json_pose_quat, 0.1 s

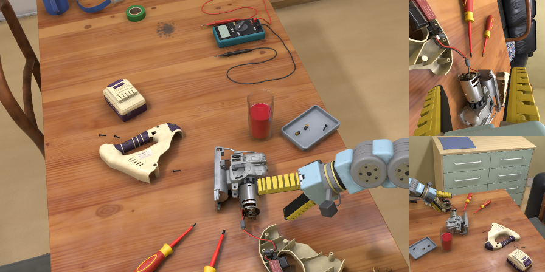R 712 -369 90, 83 -18 -53, 52 -11 85, 92. Camera 930 252 1084, -9 -64 -76, -97 23 -7
{"arm": {"position": [0.712, -0.369, 0.090], "rotation": [0.378, 0.679, 0.550, 0.305], "gripper": 0.092}}

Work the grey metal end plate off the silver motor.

{"arm": {"position": [0.713, -0.373, 0.080], "gripper": 0.055}}
